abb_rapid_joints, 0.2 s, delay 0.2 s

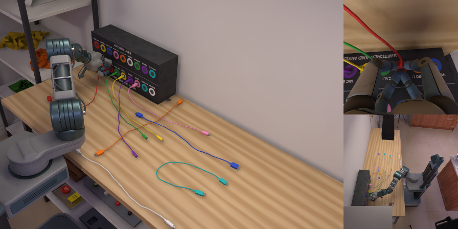R joints 16 -71 47 79 40 15 -10, 714 306 79, 76 1 -65, 49 65 58, 11, tips 0 -22 156, 24 0 157, 0 8 150, -9 0 150. Torso joints 578. Base. Camera -324 -940 1026, 63 48 -62, 64 -77 5
MoveAbsJ [15.5,-71.1,47.5,78.9,40.0,15.5,-9.8], vmax, fine, tool0;
g_MoveTo 10.8;
Set_thumb [0.0,-21.6,156.1];
Set_index [23.8,0.0,156.6];
Set_middle [0.0,8.1,150.3];
Set_ring [-8.6,0.0,150.3];
Set_torso [578.1];
Set_base [0.0,0.0,0.0];

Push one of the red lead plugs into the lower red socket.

MoveAbsJ [15.9,-70.9,48.3,76.9,40.0,16.1,-11.1], vmax, fine, tool0;
g_MoveTo 0.0;
Set_thumb [1.0,6.5,140.0];
Set_index [-22.2,2.0,120.6];
Set_middle [0.0,-18.8,128.2];
Set_ring [18.4,0.0,128.3];
Set_torso [575.2];
